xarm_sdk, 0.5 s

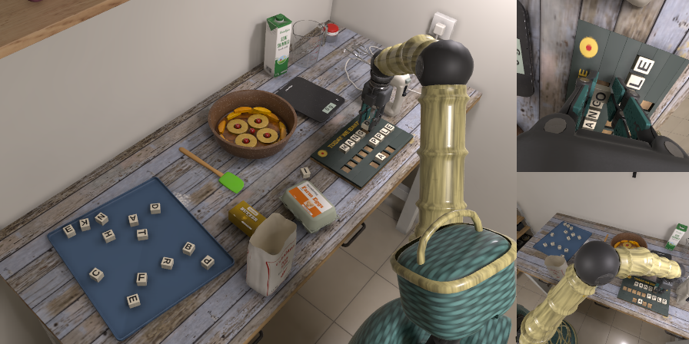R 474 -832 62, 1 0 -100, -99 16 -1, 27. Base. Camera 147 506 1217, 33 -59 -74, -85 -52 4
arm.set_servo_cartesian([473.6, -832.2, 62.1, -179.7, 0.3, -99.3])
arm.set_gripper_position(204)
base.move(0.0, 0.0, 0.0)

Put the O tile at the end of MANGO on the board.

arm.set_servo_cartesian([473.5, -831.9, 42.3, -179.6, 0.1, -99.1])
arm.set_gripper_position(0)
